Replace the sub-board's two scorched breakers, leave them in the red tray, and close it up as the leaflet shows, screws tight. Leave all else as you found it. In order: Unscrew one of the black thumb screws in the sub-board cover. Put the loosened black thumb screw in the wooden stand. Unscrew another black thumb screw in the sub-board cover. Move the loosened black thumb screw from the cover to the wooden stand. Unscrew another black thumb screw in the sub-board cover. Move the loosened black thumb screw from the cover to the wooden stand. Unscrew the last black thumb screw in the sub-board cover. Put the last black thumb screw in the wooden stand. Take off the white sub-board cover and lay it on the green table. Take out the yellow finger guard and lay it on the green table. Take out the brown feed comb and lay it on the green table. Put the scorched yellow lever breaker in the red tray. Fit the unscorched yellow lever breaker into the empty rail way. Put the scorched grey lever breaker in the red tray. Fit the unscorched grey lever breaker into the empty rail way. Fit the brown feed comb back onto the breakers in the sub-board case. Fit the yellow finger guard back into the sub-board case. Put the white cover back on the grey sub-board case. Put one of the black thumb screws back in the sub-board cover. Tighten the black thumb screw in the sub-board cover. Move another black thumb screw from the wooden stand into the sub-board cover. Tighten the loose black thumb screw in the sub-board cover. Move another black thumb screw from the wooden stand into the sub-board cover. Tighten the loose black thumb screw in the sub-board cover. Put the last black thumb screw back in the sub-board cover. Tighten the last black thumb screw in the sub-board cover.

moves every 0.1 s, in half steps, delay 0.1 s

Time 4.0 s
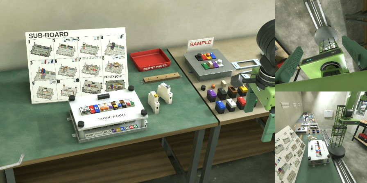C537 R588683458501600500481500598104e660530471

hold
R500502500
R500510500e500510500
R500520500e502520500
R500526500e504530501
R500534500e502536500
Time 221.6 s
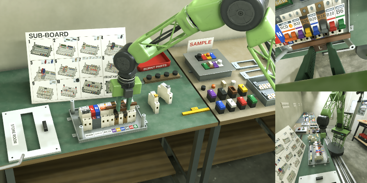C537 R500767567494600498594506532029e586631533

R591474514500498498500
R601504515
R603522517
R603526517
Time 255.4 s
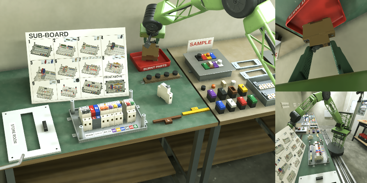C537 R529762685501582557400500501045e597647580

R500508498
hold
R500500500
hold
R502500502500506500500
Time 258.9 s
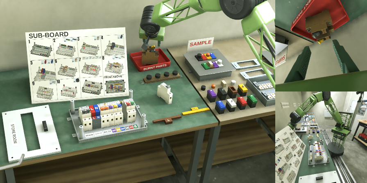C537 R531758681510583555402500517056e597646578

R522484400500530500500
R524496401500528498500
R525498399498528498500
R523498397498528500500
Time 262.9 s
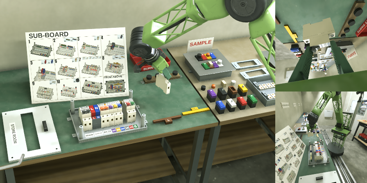C537 R541752612547583530446500584045e592632546

R428454445500512500500
R423468442500512500500
R421476441500512498500
R421480439500512500500
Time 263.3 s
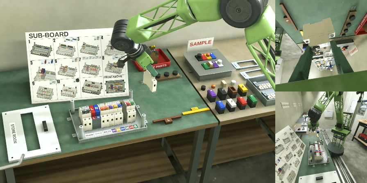C537 R524744599550583526454500589045e584635540

R419480439500510500500
R421482441500510500500
R426502445500512500500
R437518451500512500500
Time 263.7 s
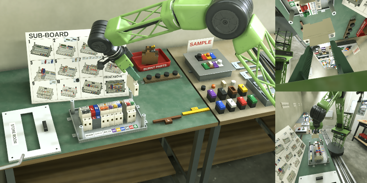C537 R507741585552583522462500592045e573643534

R461536471500510500500
R484542488500506500500
R498528498
hold
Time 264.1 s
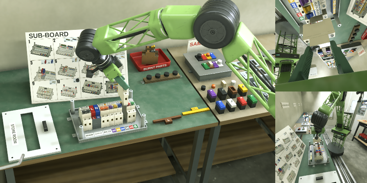C537 R501749581553582519466500594045e567649534

hold
hold
R500500500
R500504500
R500510500
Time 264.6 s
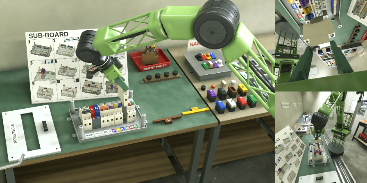C537 R502749581553583519466500594045e567649534

R500512500500502500500
R500510500
R500510500
R500510500
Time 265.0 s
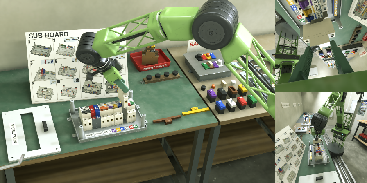C537 R502751581553583518467500594045e566650534

R500510500
R500510500
hold
hold
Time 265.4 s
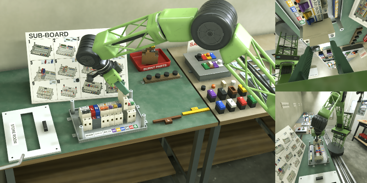C537 R502754581553583519467500594045e566650534

hold
R500518500
R500538500
R500548500
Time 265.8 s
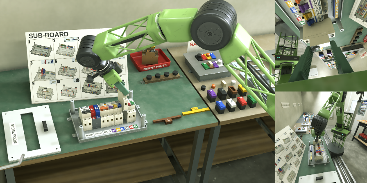C537 R502755581553583519467500594045e565651535

R500548500
R500548500
R500548500
R500534500
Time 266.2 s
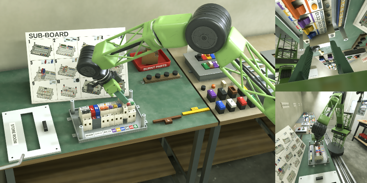C537 R502767581553582519467500594045e561656536

R500522500
R502518500
R502518500
hold
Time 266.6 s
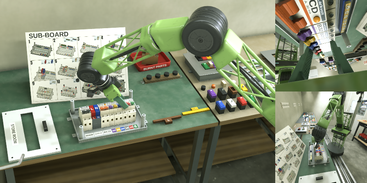C537 R502771581553583518467500594045e560657536

hold
hold
R502510502
R500504500
hold
hold
R500500500
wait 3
R500500500500500500511
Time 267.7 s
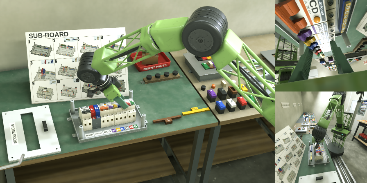C537 R502771581553582519467500594045e560657536

hold
hold
hold
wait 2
R500476500
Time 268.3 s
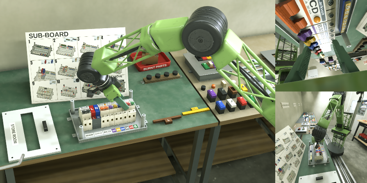C537 R502771581553582519467500594056e560657536

R502452498497506503496
R514434493497530512500
R529434488496554520493
R557456482497564524500
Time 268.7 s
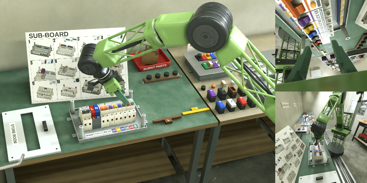C537 R504760580551586509482500598050e568649538

R580484481501564525497
R592504482503562523500
R596512483505558524497
R596518485507558522500
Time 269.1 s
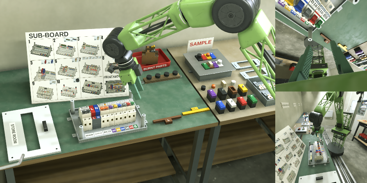C537 R522758576533594490530500595043e589631540

R591524488510560521500
R582542492514564520500
R571556495516568518496
R549574499519568517500
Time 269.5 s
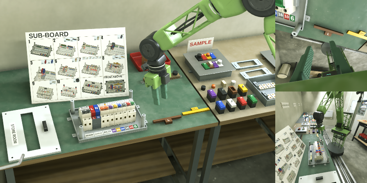C537 R541766574512599488571500571040e605621540

R530588503520562513500
R514580501517546508500
R504560501511528505500
R500530500505512503500
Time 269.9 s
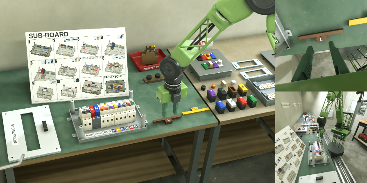C537 R547783574501600499593500536038e601624542

R500510502
R502500500500500500500
R500500500
R500502500
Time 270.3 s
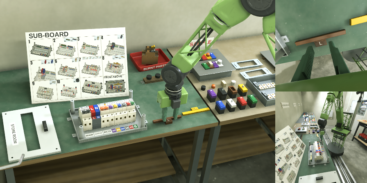C537 R547785574500600500594500533038e601624542

R500512500
R502524502
R500528502
R500522500
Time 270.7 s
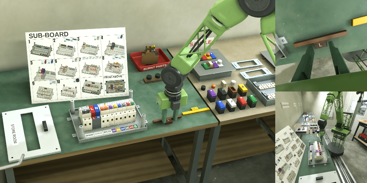C537 R547789574500600500594500533038e598627544

R500514500
hold
hold
R500500500500500500494
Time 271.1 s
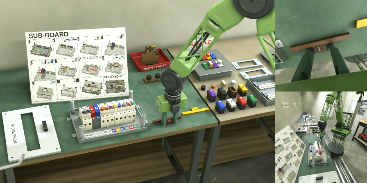C537 R547791574500600500594500533038e597628545

R500500500
hold
hold
R500500500500500500488
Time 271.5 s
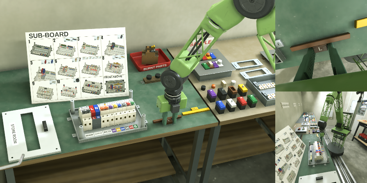C537 R547791574500600500594500533032e597628545

hold
hold
hold
hold
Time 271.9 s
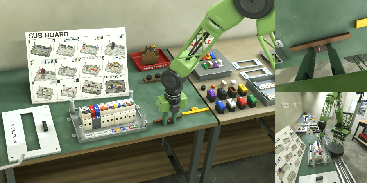C537 R547791574500600500594500533029e597628545

hold
R500470500
R498440500
R490416498
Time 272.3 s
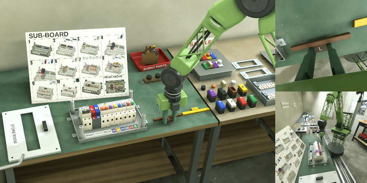C537 R547785574500600500594500533029e601624542

R476408497
R457412492
R437426490
R417452487
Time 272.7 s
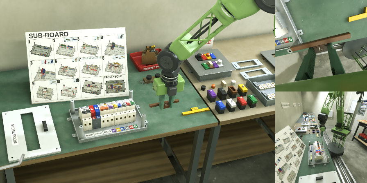C537 R540768573500600500594500533029e607619536

R405470485
R399486485
R399494485
R399502483500502502500
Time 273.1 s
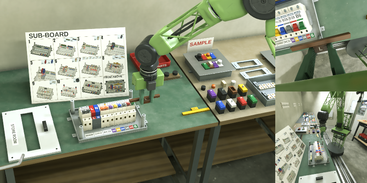C537 R519761570501600500594499533029e600622533

R403516484
R425542489
R452566493
R478560497
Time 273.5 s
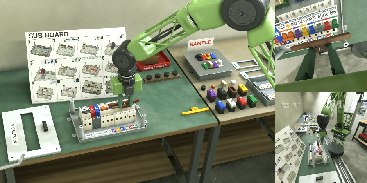C537 R499770567500600500595500532029e583634533

R494542499
R502520500
hold
hold
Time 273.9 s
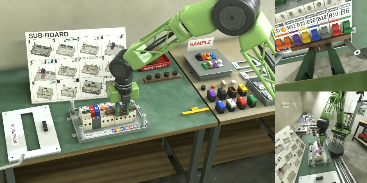C537 R499776567500600500595500532029e580637534

hold
R500504500
R500508500
R500512500
R500510500
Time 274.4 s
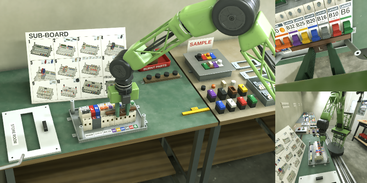C537 R499777567500600500595500532029e579637534

R500506500
R500500500
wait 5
R500508500
R500514500
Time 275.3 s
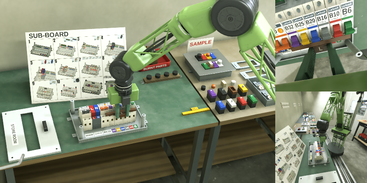C537 R499777567500600500595500532029e579637534

R500522500500500500500
R500528500
hold
hold
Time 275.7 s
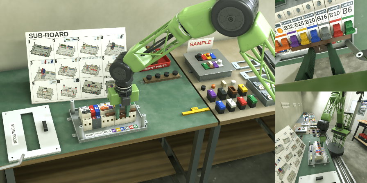C537 R499778567500600501595500533029e579638534

hold
R500516500
R500506500
R500504500
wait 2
R500500500
hold
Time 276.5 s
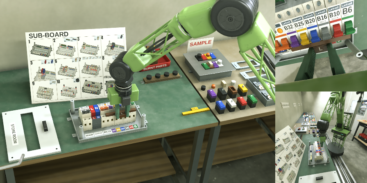C537 R499778567500600500595500532029e579638534

hold
hold
R500500500500500500510
R500500500500500500509
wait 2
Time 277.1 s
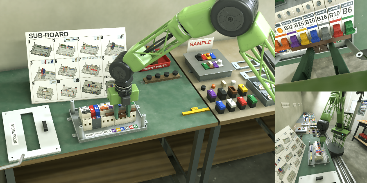C537 R499778567500600500595500532039e579638534

hold
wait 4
R500476500
R504448501
R526430510
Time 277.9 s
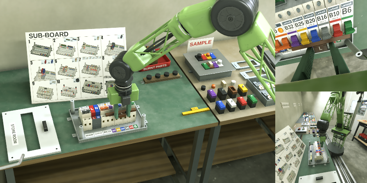C537 R499774567500600500595500532038e582635533

R552434522
R577458532
R590486537
R596504540
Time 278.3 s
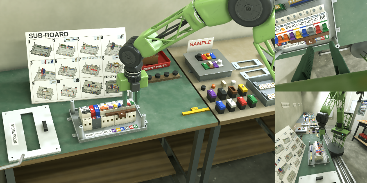C537 R512763572499600500595501532038e595626535

R599506541
R599506541
R598506540
R598506540
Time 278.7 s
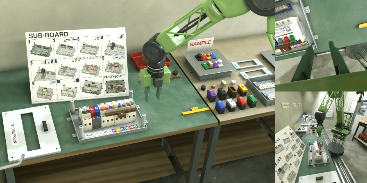C537 R531764580499600500595501532038e604621538

R598508540
R598506540
R598508538
R596516540
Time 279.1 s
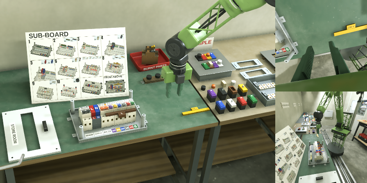C537 R553765589499600500595501532038e616616543

R590530537
R573556531
R552576522
R526576512
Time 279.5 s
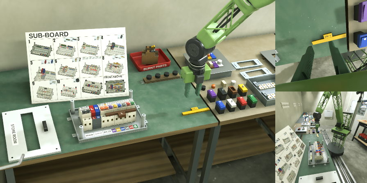C537 R572773597499600500595501532038e623616551

R510558502
R502532500
R500510500
hold
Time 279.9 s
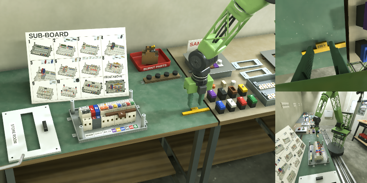C537 R576786599500600500595500532038e617622559

hold
R500512500
R500524500500498500500
R500528500
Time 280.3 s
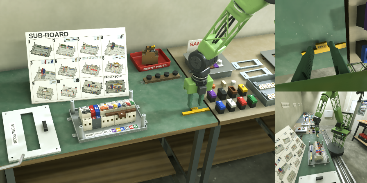C537 R576786599500600500595500532038e617623559

R500522500
R500514500
hold
hold
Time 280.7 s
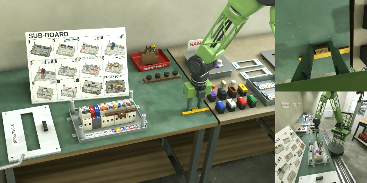C537 R576791599500600500594500533038e614625562

R500500500500500500494
R500500500
hold
hold
